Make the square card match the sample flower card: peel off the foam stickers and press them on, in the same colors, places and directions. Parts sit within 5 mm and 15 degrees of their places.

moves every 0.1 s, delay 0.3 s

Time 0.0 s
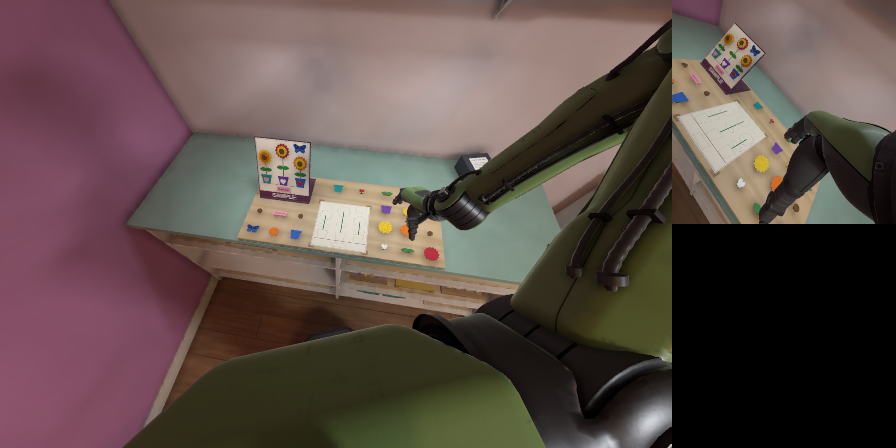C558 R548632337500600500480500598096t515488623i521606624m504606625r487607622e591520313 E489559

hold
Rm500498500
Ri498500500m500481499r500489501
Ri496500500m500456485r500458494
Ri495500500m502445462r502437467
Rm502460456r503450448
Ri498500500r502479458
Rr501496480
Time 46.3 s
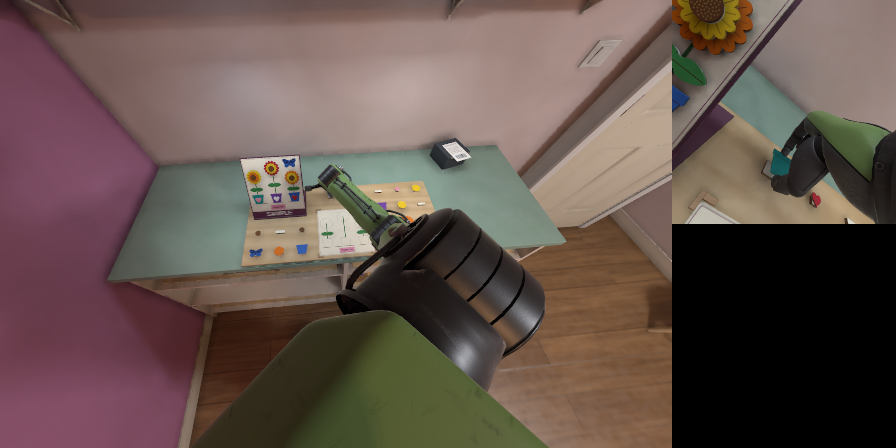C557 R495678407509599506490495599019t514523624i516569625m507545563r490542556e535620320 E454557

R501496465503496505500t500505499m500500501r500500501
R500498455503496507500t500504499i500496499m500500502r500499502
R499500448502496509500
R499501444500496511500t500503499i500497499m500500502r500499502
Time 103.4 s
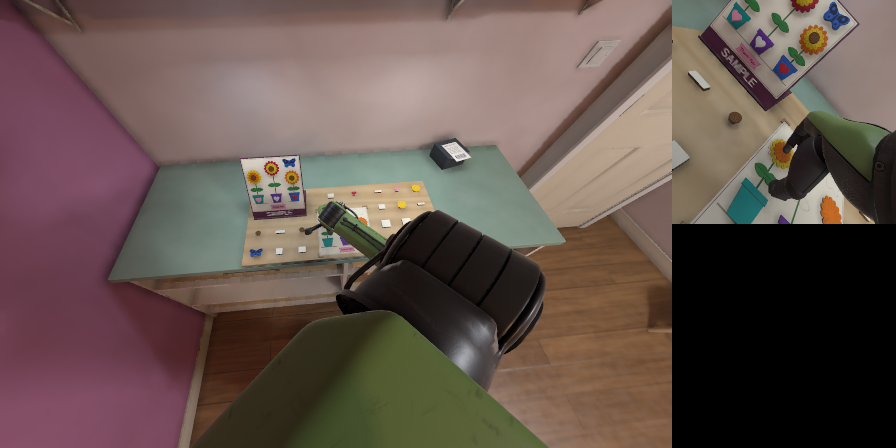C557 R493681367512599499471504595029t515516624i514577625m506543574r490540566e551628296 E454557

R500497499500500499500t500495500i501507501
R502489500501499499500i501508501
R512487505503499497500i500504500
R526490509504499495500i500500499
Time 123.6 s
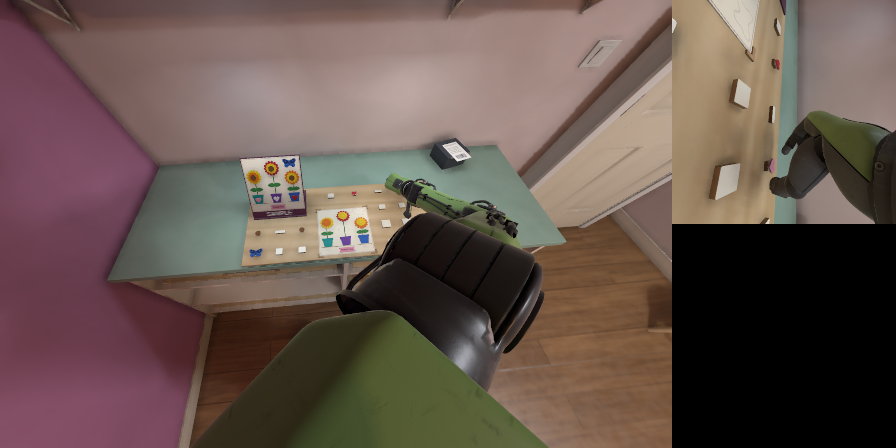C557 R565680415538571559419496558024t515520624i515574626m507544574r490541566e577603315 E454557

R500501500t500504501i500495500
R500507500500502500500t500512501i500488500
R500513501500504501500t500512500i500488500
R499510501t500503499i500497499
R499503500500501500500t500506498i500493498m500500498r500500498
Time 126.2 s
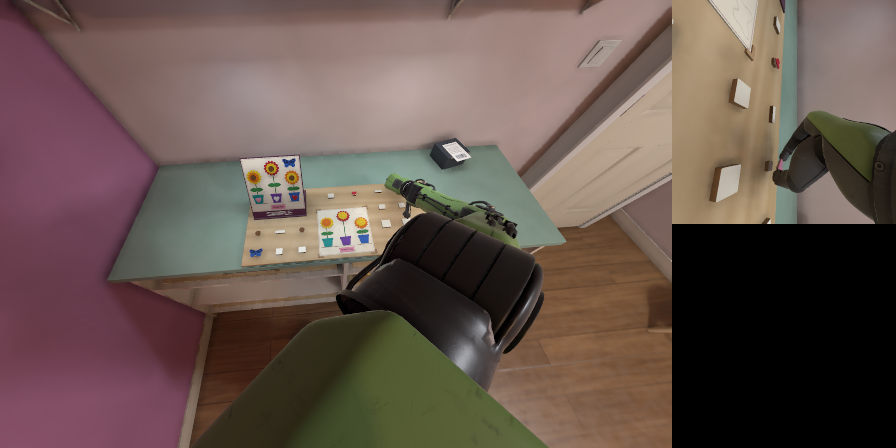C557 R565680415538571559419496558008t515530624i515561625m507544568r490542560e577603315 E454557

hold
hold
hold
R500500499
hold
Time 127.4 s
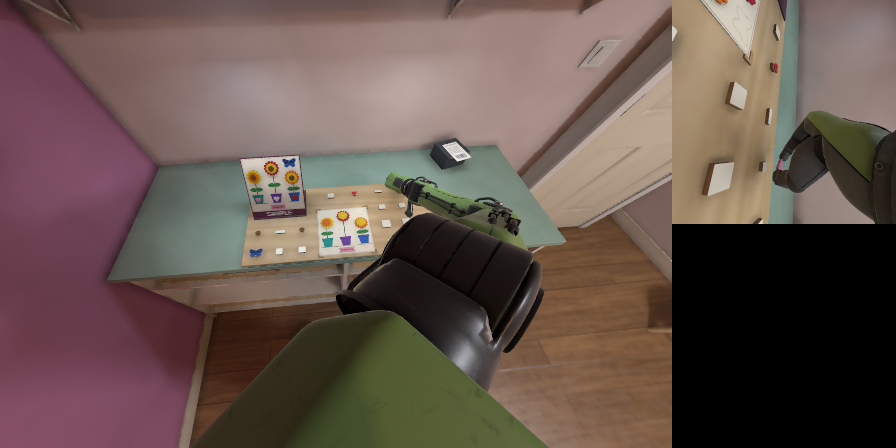C557 R564677413537571560416498554008t515530624i515561625m507544568r490542560e580600315 E454557

R463498468496493497500m500500501
R461499465496494498500r500499501
R461499464496496500500
R461499465496498502500t501503499
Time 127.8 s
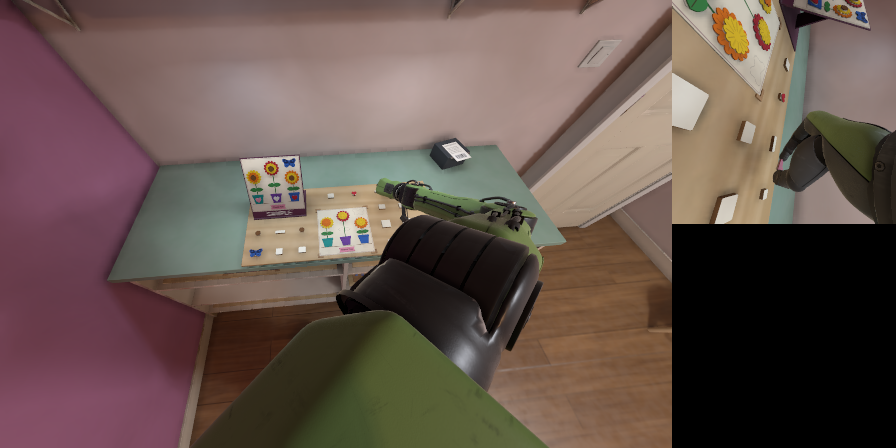C557 R553676404534571561411505545008t514530625i515561625m507544568r490542560e584597313 E454557

R461499465496499504500
R462499465496500505500
R462499465496502506500
R462499465495504507500
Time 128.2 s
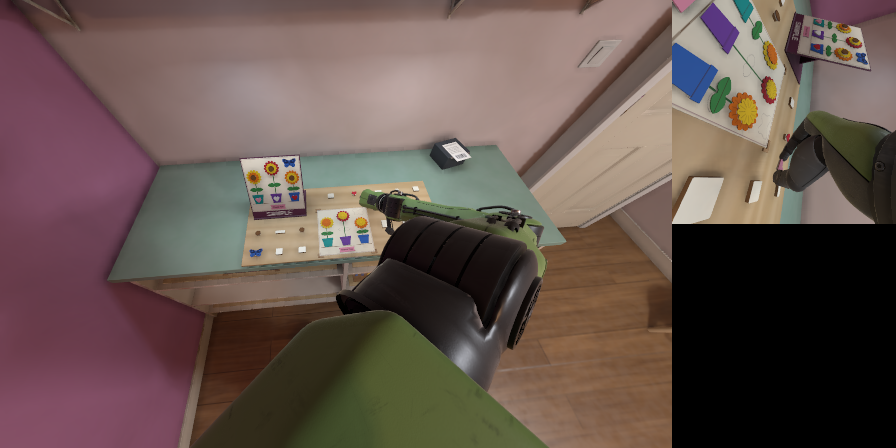C557 R535676389531575559408507540008t514530624i515561625m507544568r490541561e586598308 E454557

R462499465494504508500
R462499465494505509500
R463499465493506509500
R463500466492507510500
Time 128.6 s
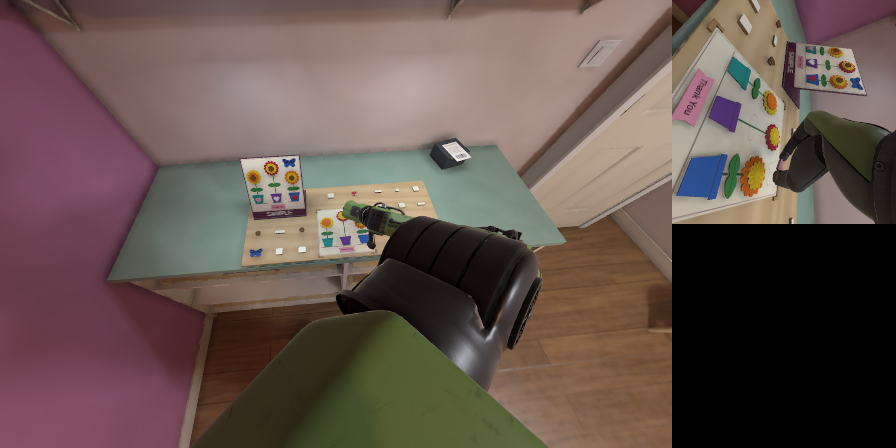C557 R518676374526581552410501543008t514530624i515561625m507544568r490541561e584606300 E454557

R464502469492507509500
R470506474492507507500
R478510481492507505500
R486512488493506503500
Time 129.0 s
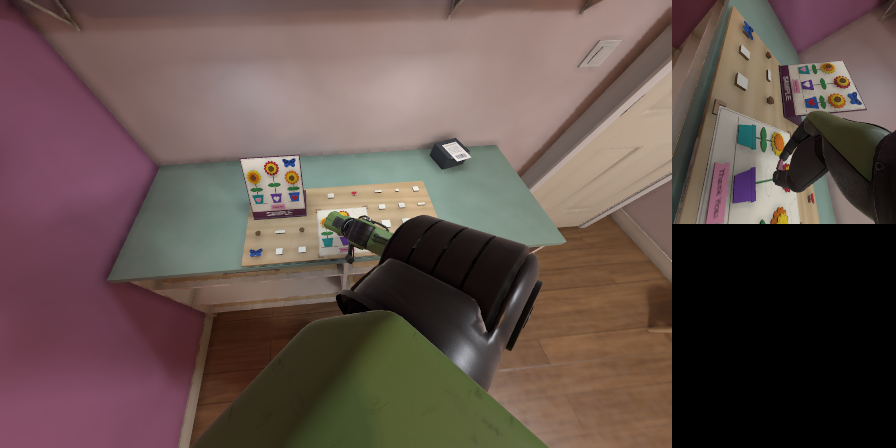C557 R502676359518589541415494552008t514530624i515561625m507544568r490541561e576618289 E454557

R492512493495504501500
R496508496497502500500
hold
hold
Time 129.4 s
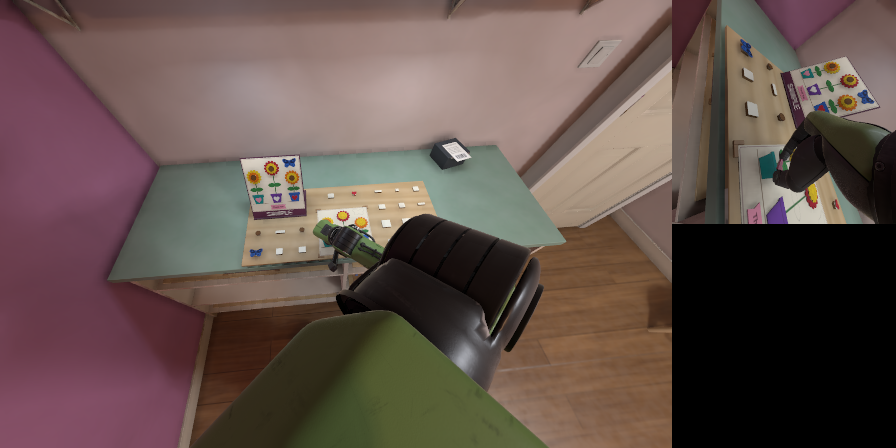C557 R493680352516594530420494560008t514530624i515561625m507544568r490541561e565626281 E454557

hold
R501501500t500502500i500499500
R501502500t500501500i500499500
Rt500498500i500501500
R500501500t500497500i500503500
Rt500495500i500504500
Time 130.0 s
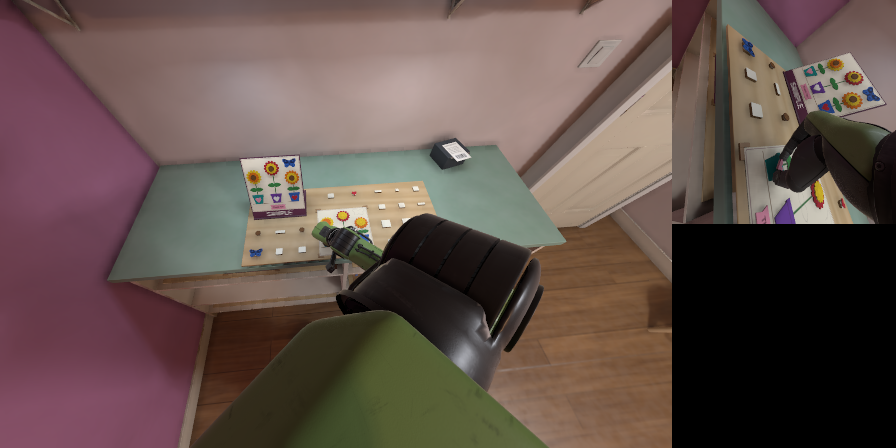C557 R493682351516595528421496561008t514530624i515561625m507544568r490541561e563627280 E454557

R500500500i500504500
R502495499t501495500
R503490498501499500500t501498500i500502500m500500502r500500502
R502492498t501500500i500502500m500499503r500500503
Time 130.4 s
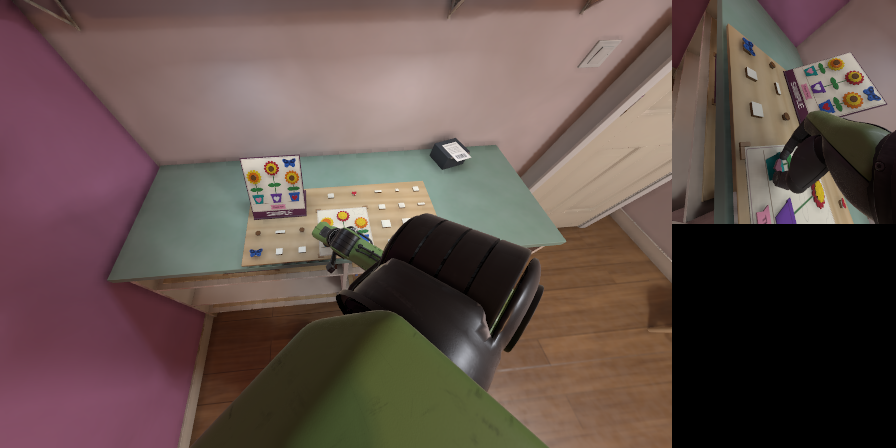C557 R493682351516595528421496561011t514528624i515564625m507544569r490541561e563627280 E454557

Rm499499504r500500504
R500499500
Rm500500502
hold
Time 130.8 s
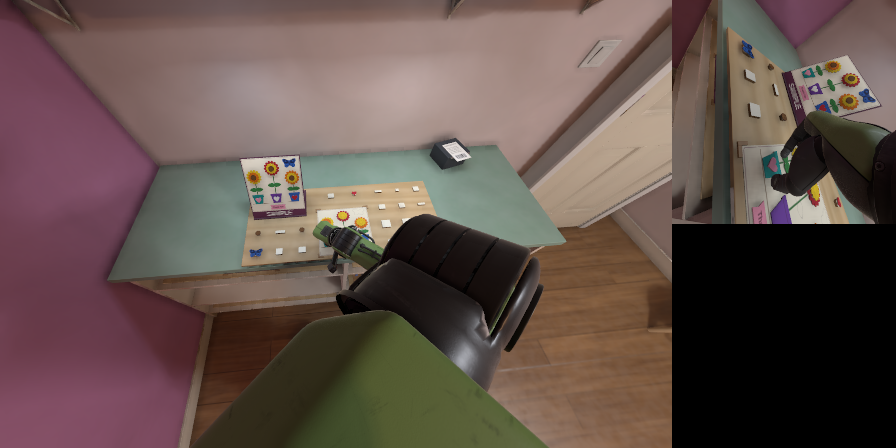C557 R494679351516594529420495560017t515524624i516568625m507544570r490541563e565626280 E454557

Rm500500501
R503501496499500498500
R509502490497500493500
R510505490496501492500
R505510494496501495500
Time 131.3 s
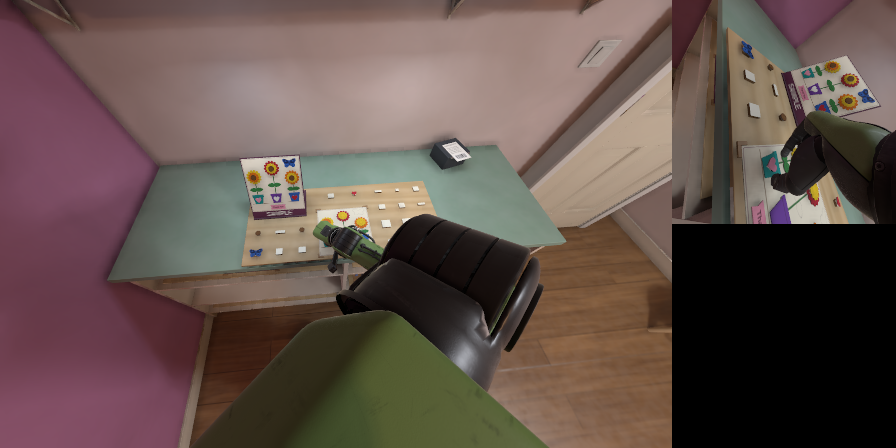C557 R494679351516594529420495560016t515525624i516569625m507543573r490541565e565626281 E454557

R500510498
Ri500501500
Ri500502501
hold
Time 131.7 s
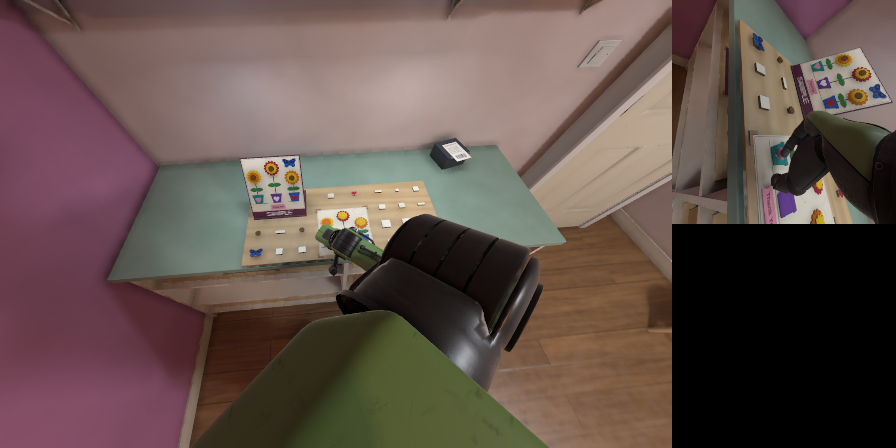C557 R497681347524594525421504561016t515525624i515568625m506543574r490541565e564626279 E454557

Ri500503501
R502502499t500495500i500509501
R502493499500500499500i501510501
R503488507503498499500i501510501
R506488519506496498500i500502500
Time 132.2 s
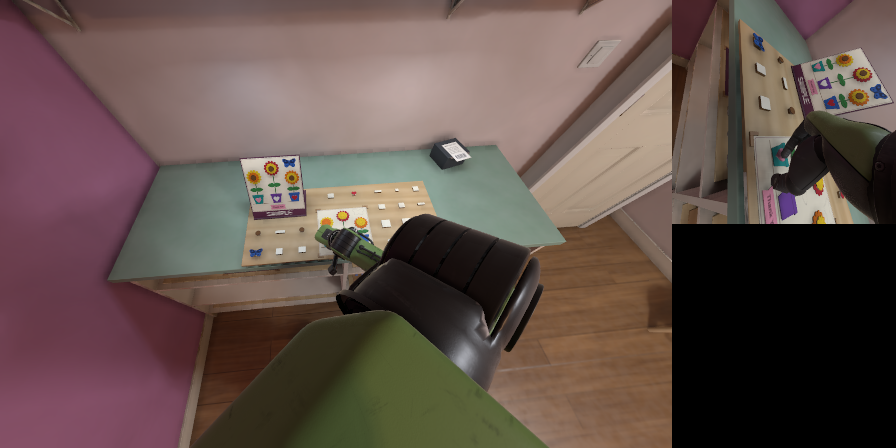C557 R497681348524594525421504561016t515525624i515567625m506543574r490541565e564626280 E454557

R511492531508495496500i499498499
R515495542510495494500
R517497549510496494500i500498500
R518499550509497495500
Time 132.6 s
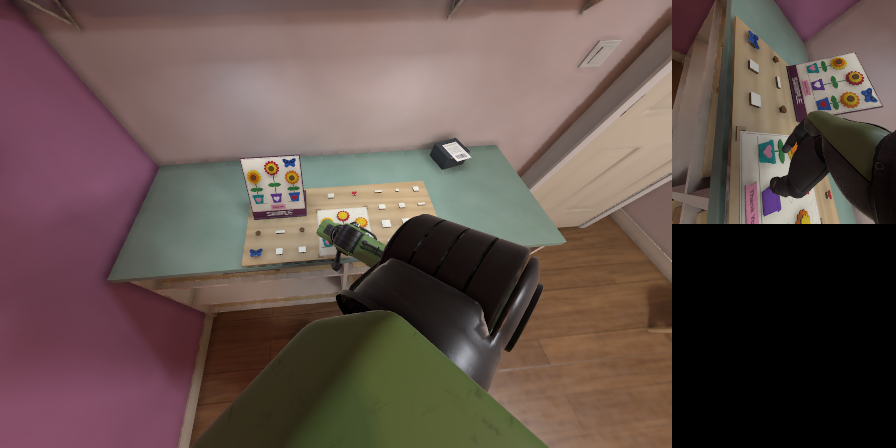C557 R499677353525592531419503558025t515520624i515577626m506543574r490541565e567624283 E454557

R518500550509498496500
R518499550508499496500
R518499551508500497500
R517500551507501498500
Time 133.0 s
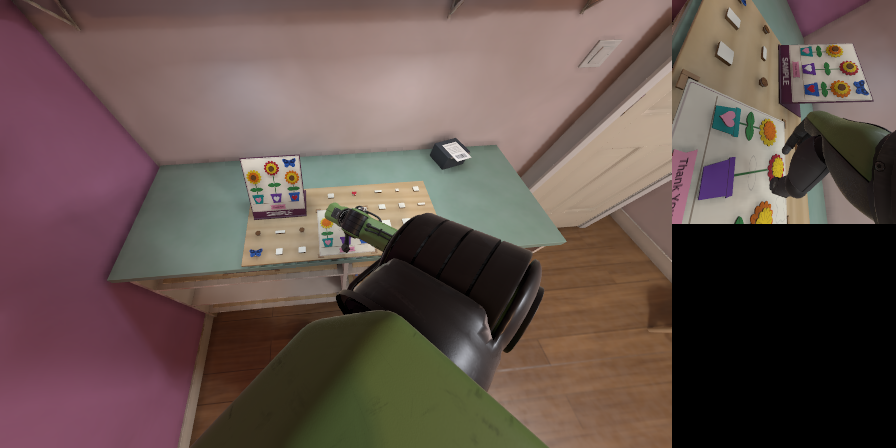C557 R507676373531584545416502554024t515520624i515574626m506543574r490541565e570620294 E454557

R516501548506503499500
R514503542505504501500
R511505534503504502500
R508507524502504502500
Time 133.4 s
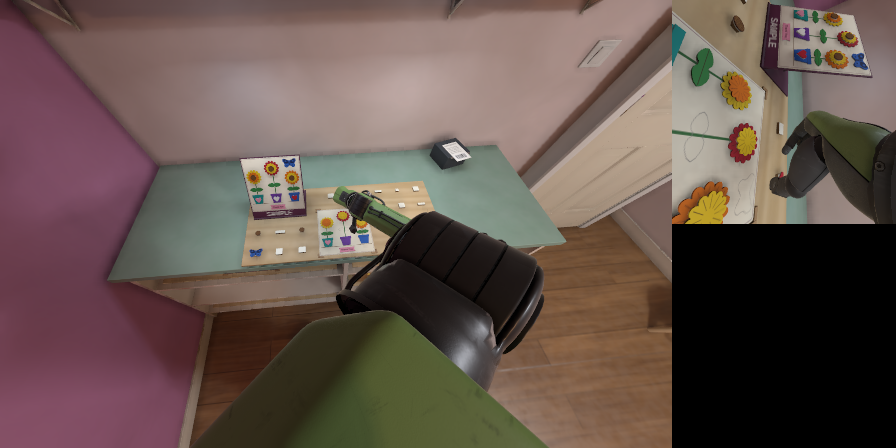C557 R514676395534577553416499555024t515520624i515574626m506543574r490541565e567617305 E454557

R505506515
R502503506
hold
hold
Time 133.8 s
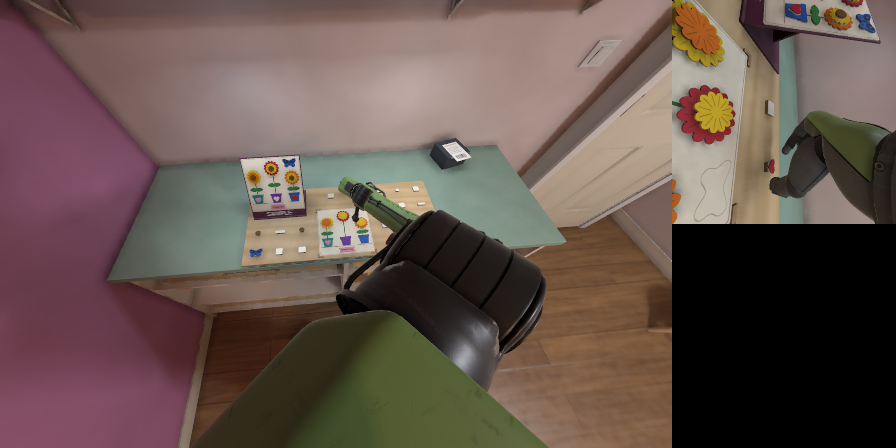C557 R519679408535576554420495559024t515520624i515574626m506543574r490541565e561617311 E454557

R500507501499502500500t500504500i500495500
R499514502498502501500t500512500i500487500
R498511501i500487500
R499503500499501500500t500509500i500493500
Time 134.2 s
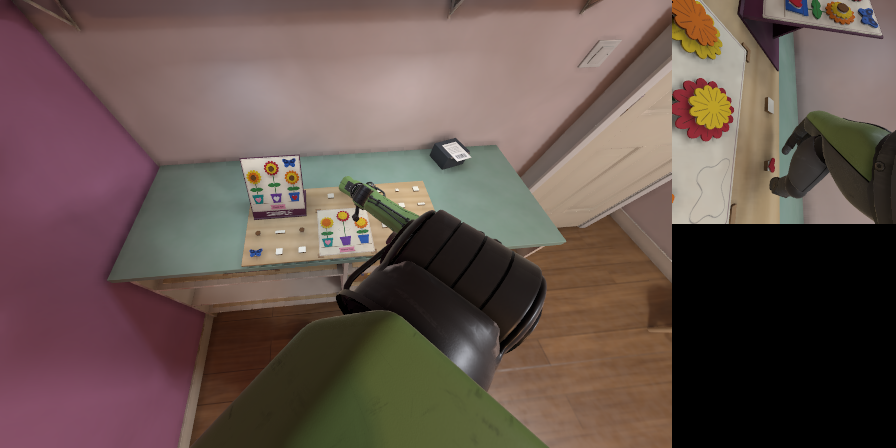C557 R519680409536576554420495560024t515520624i515574626m506543574r490541565e560617312 E454557

Rt501500499i500498499
R500500500500500500500t501503499i501495498m500500498r500500499
Ri501494498m500500497r500500497
Rt501505499i501494499m500500497
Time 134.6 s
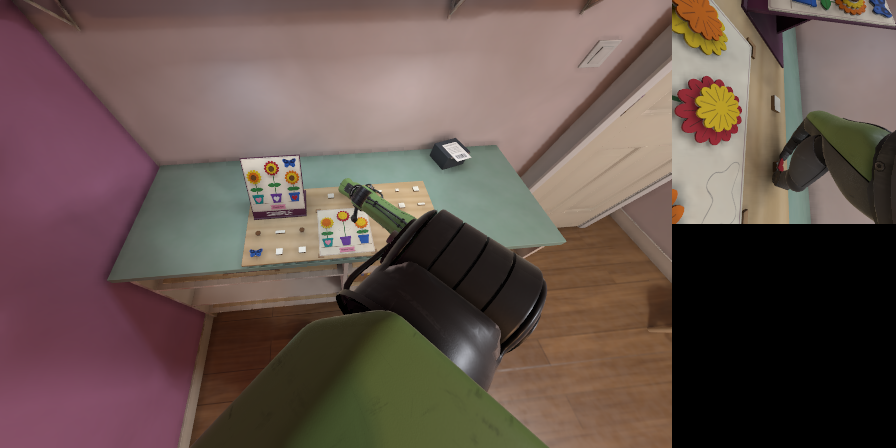C557 R519683409536577552421496562009t514529625i515563626m506543574r490541565e556619312 E454557

R500500499m500500497r500500497
Rt501506499m500500497r500500497
Rt501505499m500500497
R500499500r500501498
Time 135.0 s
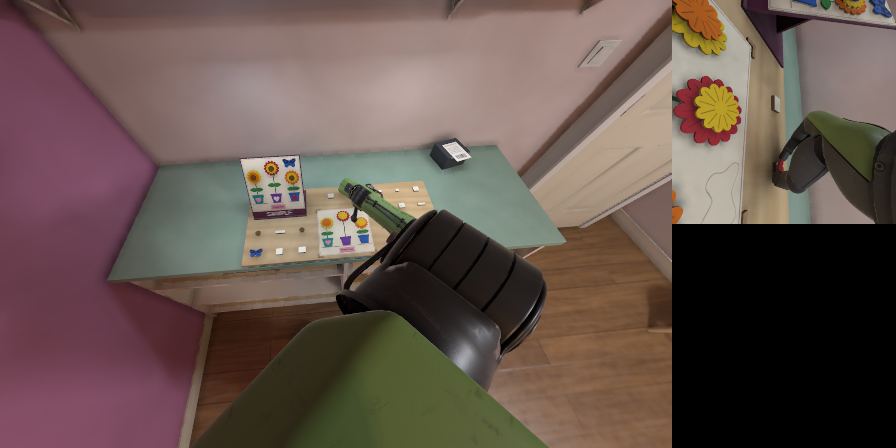C557 R519683409536577552421496561009t514529624i516561625m506543571r490541563e556619312 E454557

R500498500m500501498
R500498500
R500497500t501504499i500498499
Rm500500501r500500501
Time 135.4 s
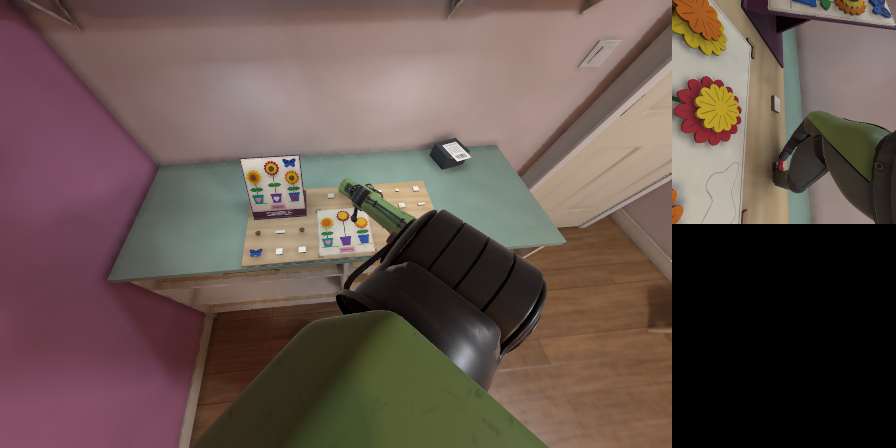C557 R519683409536577552421496562008t514529624i516560625m506543568r490541560e556619312 E454557

R500498500501499500500
R500498500t500503499i500497499
R500495500
R500493499
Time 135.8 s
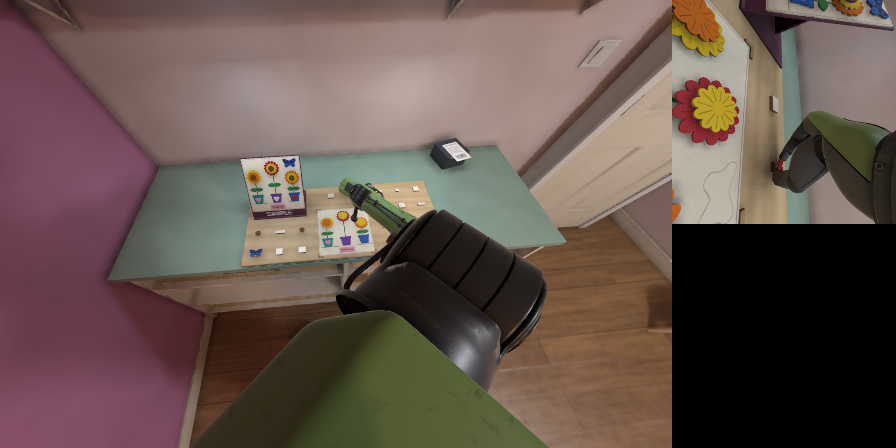C557 R519683409536577552421496561008t515530624i516561625m506544567r490542560e557618312 E454557

R500490499501499500500
R500489499502498499500
R500493500
R499497500500500500500
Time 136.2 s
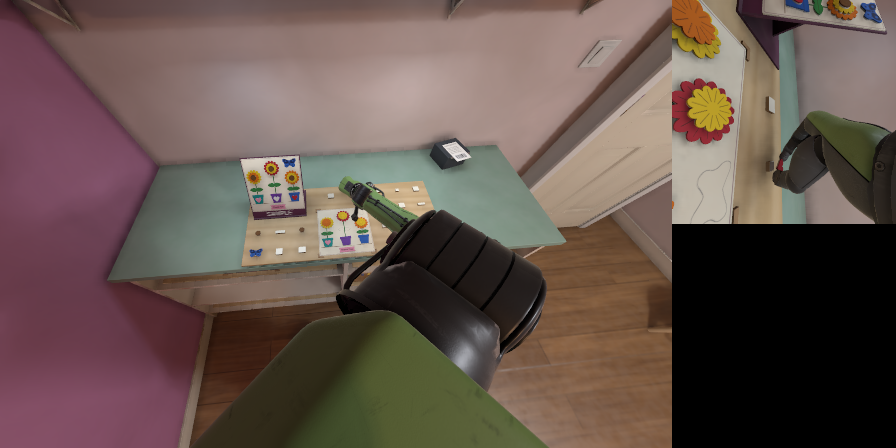C557 R519680409536577553421495561008t515530624i515561625m506544568r490542560e558618312 E454557

hold
hold
R500500500
hold
